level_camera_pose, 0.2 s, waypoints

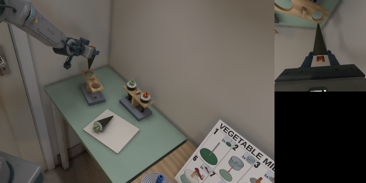R -143 575 926, 35 51 79, -89 -9 45, 50. Base. Camera 820, 9 66 75, 99 -13 0
R464644482535551579411491545050 B500500500

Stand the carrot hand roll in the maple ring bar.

R461647483535547581408499540048
